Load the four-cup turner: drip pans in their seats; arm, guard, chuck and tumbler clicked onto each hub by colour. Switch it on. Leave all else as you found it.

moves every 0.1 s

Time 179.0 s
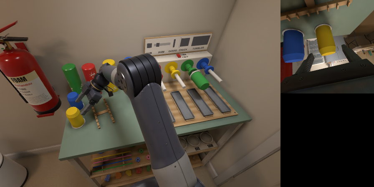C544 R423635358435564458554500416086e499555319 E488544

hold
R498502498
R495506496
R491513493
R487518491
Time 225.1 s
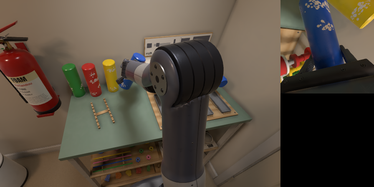C544 R491611411502553585416455530073e517537296 E488544

R524484464494513521500
R526486465494513521500
R529488466494514521500
R531490466494514520500
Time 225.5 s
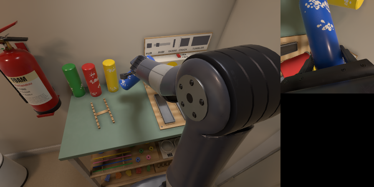C544 R503605396500561579441436549073e525531280 E488544

R533492467494514519500
R535493468494515519500
R537495469494515518500
R539497469494515517500
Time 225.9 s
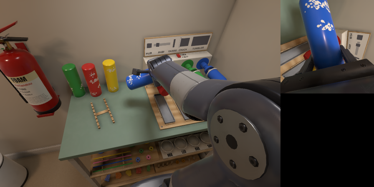C544 R515603384499567574469429563073e531530264 E488544

R541500470494515517500
R544502471494516517500
R546503472493517517500
R548505473493517517500
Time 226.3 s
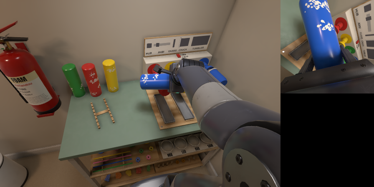C544 R536604370497574567508433574073e529531252 E488544

R551507475493517516500
R553508477493517515500
R554511478493518515500
R555513480493519515500
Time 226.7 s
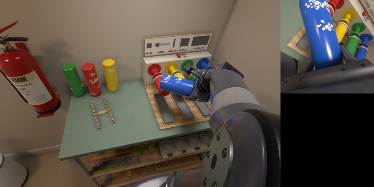C544 R558608360495579561542446573073e525531253 E488544

R556514483492518514500
R558516486492518513500
R558517489492518513500
R559519492493519513500
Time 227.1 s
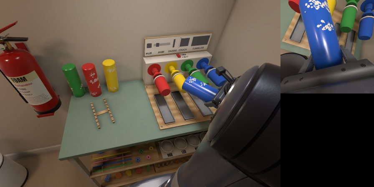C544 R582615354493584554569465563073e531530265 E488544

R559520495493519512500
R558521498492519511500
R557522502492519511500
R555522507493518511500
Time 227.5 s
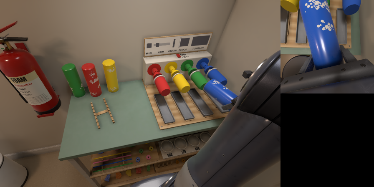C544 R606624354492588546589485544073e548533279 E488544

R550521511494517509500
R541519514494515507500
R531515514495512506500
R522511514497509504500
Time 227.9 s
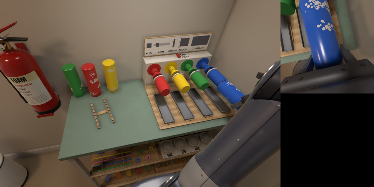C544 R622632360491591540597498525073e565541290 E488544

R513507511499505502500
R505503507500503501500
R501500503
hold
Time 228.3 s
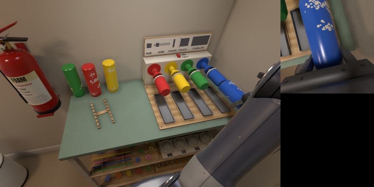C544 R625633363491591540598500521073e569544293 E488544

hold
hold
hold
R499499500
hold
R498499500
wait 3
R499499501
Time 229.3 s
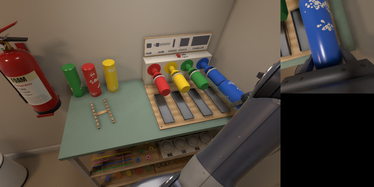C544 R624633363491591540598500522073e568544293 E488544

R498499503500501500500
R498499504
R498498504
R498498504
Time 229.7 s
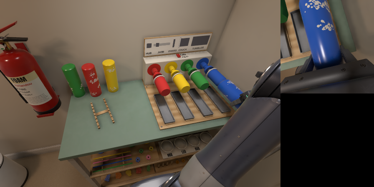C544 R624633365492591540598500521073e568544294 E488544

R498499505
R498499507
R498499510
R497499512
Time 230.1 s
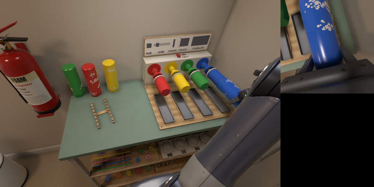C544 R623633368492591540598500521073e568545296 E488544

R496499515
R495498520
R494499526501500500500
R493499529
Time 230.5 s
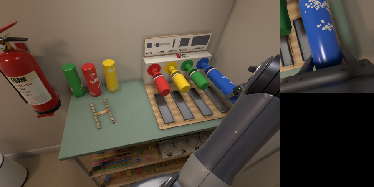C544 R621633377491591540598500521073e569547300 E488544

R493498529
R493498526
R494498523
R495499517
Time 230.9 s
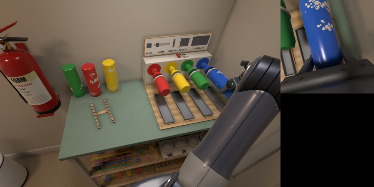C544 R619633389491591540598500521073e569551306 E488544

R496499513
R498498509
R497498510
hold
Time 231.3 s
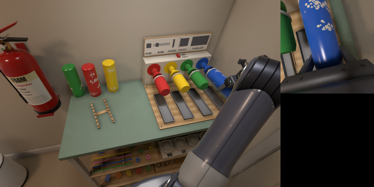C544 R618633391491591539598500522073e570552309 E488544

hold
R497499511
R497499513
hold
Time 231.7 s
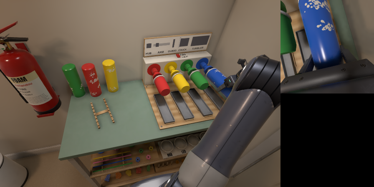C544 R618633392491592539598500522073e570552310 E488544

hold
R498498507
R498498503
R499498500
R499498499
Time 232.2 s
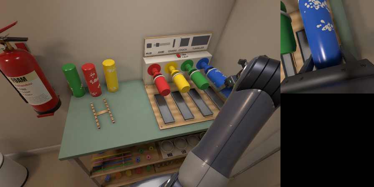C544 R618633391492592539598500521073e569552308 E488544

R499498499
hold
hold
R499499499501500500515
hold
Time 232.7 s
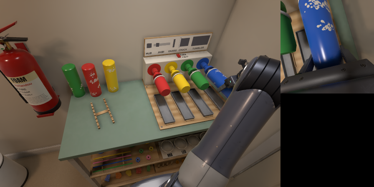C544 R618634391492591540598500521076e569551308 E488544

R500499499
hold
R500496498
R500491496
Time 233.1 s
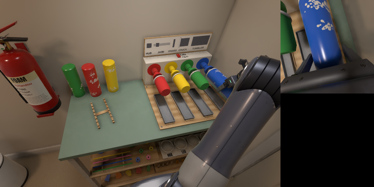C544 R618633390492591540598500521088e569551307 E488544

R500481496500502502500
R499470498500505505500
R492461502500509509500
R480458507499513513500
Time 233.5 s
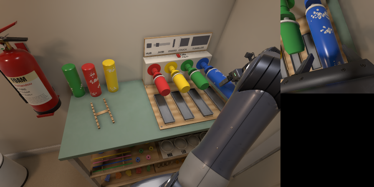C544 R617621390488590541599507513088e568549305 E488544

R469462512498516516500
R461469514497518518500
R456477513497518519500
R451482512496518520500
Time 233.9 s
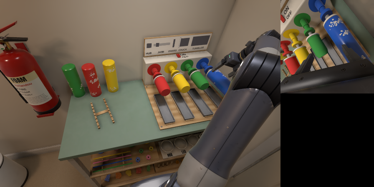C544 R604608395478588541595529491088e563547305 E488544

R449486511495517519500
R445489510495517519500
R443493509494517519500
R443495509493517519500
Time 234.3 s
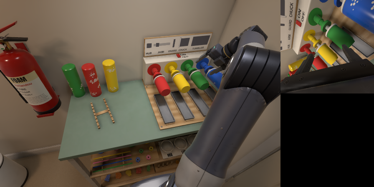C544 R581603400464583543578552464088e555543304 E488544

R442497509493516519500
R441499507492516519500
R441500506491515519500
R440502507491515520500
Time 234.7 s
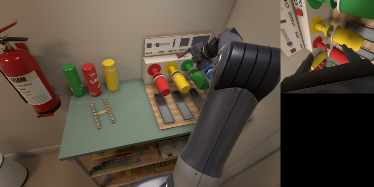C544 R556602403453577543550564441088e548540303 E488544

R440503507491514519500
R440504506490513519500
R440506506489513519500
R441507506488513518500
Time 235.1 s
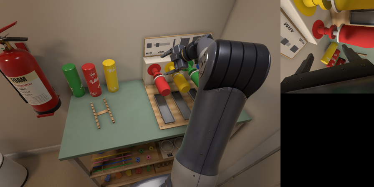C544 R527605407440567543513562422088e541539303 E488544

R441509506488512519500
R441510507488512519500
R442511507487512519500
R441512507486511519500
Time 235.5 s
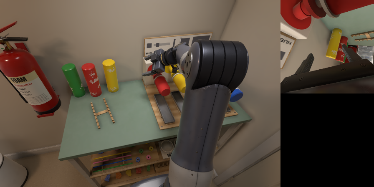C544 R501609410431558543482544412088e535541307 E488544

R443513508486510519500
R444515508486510519500
R449515508487508517500
R456514508488507515500
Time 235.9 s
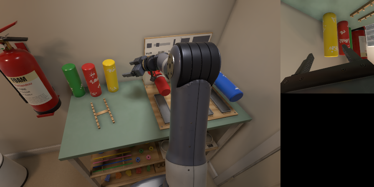C544 R479615413423548543463521410088e527545315 E488544

R466512508491505512500
R474510506493504509500
R483506505495502506500
R491503502498501503500
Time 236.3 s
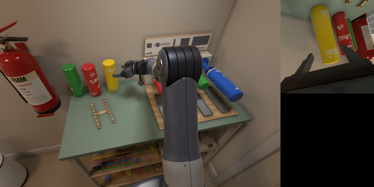C544 R465620416419541542454501411088e523550321 E488544

R497501501
hold
hold
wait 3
R501499498
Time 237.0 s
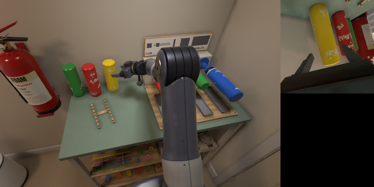C544 R464621417419541542454500411088e522551322 E488544

R502499498
hold
hold
R500499499
hold
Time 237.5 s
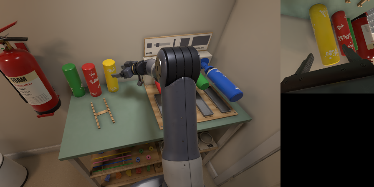C544 R464621417419541542454500411088e522551321 E488544

R497501501
R493504503
R486508507499500500500
R481510510
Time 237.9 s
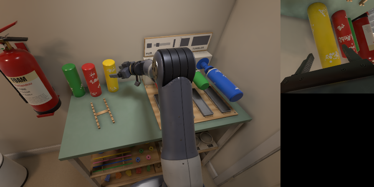C544 R459623419419541542454499411088e520553324 E488544

R478513512
R477513512
R480511511
R484508507
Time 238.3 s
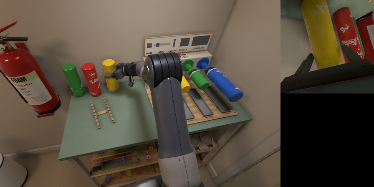C544 R450629424419541542454499411088e515559329 E488544

R491504504
R496501502
hold
hold
hold
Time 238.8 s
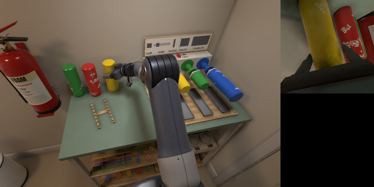C544 R448630425419541542454499411088e514561331 E488544

R501499499500500500460
R501499499500500500460
R501499499500500500460
R501499499500500500460
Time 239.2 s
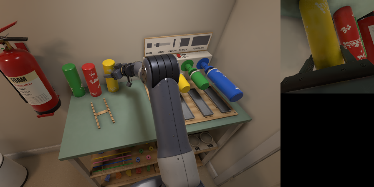C544 R448630425419541542454499411072e514561331 E488544

R500499499500500500490
R500499499500500500490
R501497496500500500490
R503493492501500499500
R505488485503499497500
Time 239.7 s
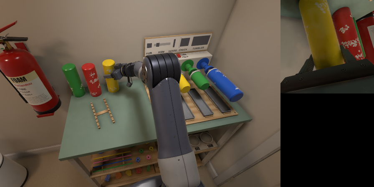C544 R449629423420542542454501411072e514559329 E488544

R509484476505497495500
R514482465507496491500
R520481456510494488500
R523481449512493486500
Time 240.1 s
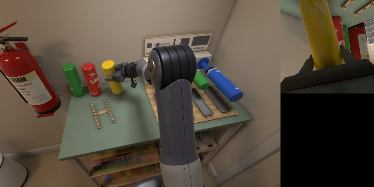C544 R454623410423547542460515410072e517548317 E488544

R527483447513492485500
R528485448513491484500
R530487449513490483500
R533488449513489483500
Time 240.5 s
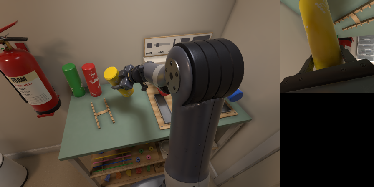C544 R467616385430557543481543412072e524535294 E488544

R535489451512489483500
R536490453512489482500
R538492455512488482500
R540494458511487482500
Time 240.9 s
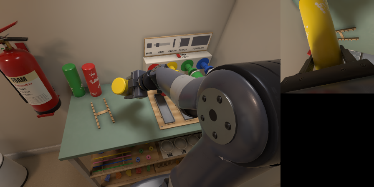C544 R483612365439566543510560421072e529530271 E488544

R542496460511487481500
R543498463511486481500
R544499467510486481500
R546501471509485481500
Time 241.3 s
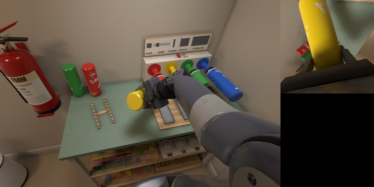C544 R502611350449575543542565437072e530531250 E488544

R546502474509485481500
R545505478508485481500
R545506483507485482500
R544507487506486483500
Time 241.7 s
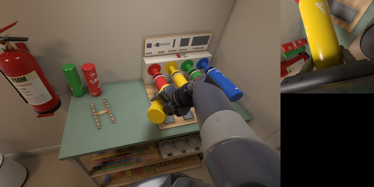C544 R521614341460581542570557458072e525533241 E488544

R544508491506486483500
R543510494505485483500
R543512497504485483500
R544513501504485483500
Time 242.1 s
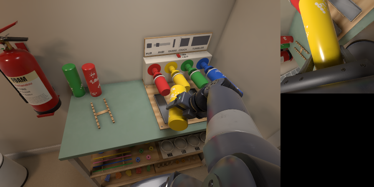C544 R538618338471586541589540480072e520533245 E488544

R545514504504484483500
R545516508504484483500
R545518512503484483500
R542519515502484483500
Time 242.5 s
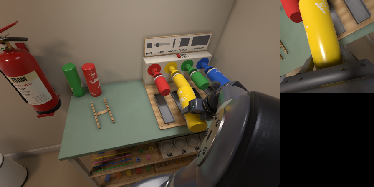C544 R557626342482590540598517505072e525531257 E488544

R537518517502486485500
R529515517502489488500
R521511516501492491500
R513508512500495494500
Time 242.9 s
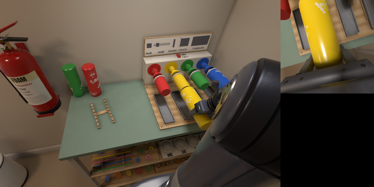C544 R568632349490591540598501520072e532530268 E488544

R507504508
R503501504500499499500
hold
hold
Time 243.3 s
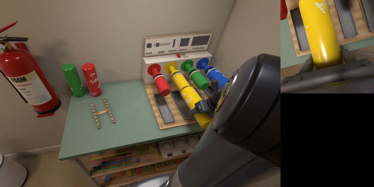C544 R569633350491592539598500522072e534530271 E488544

R500499500501500500500
hold
hold
R499499501
R497500503500501500500
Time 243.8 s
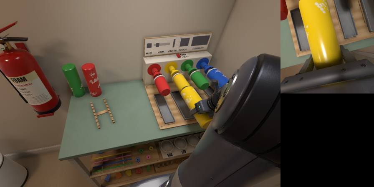C544 R569633351491591540598500522072e534530271 E488544

R497500505
R498499506
R499499506
R499499506
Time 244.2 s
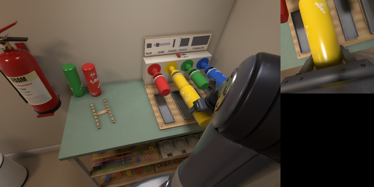C544 R568633353492591540598500521072e535531272 E488544

R498499508
R498499510
R497499513
R497499516
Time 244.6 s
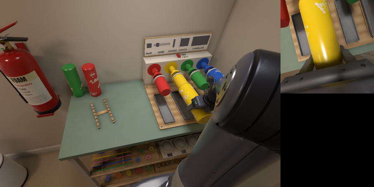C544 R567633357492591540598500521072e536531275 E488544

R495499521
R495499525
R494499528501500501500
R493499530
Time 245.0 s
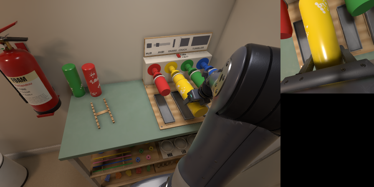C544 R565633366492591540598500521072e539532282 E488544

R494499527
R495499522
R496499517
R497498513
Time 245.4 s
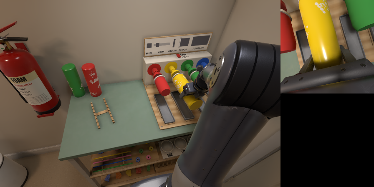C544 R562633378491591540598500521072e540534289 E488544

R498499509
R498498511
hold
R498499510
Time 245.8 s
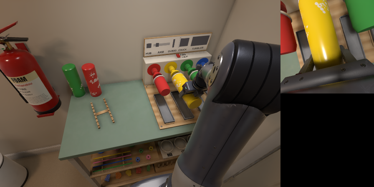C544 R562633379491592539598501521072e540534291 E488544

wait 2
R499499506
R499500502
R500500500
R500499498
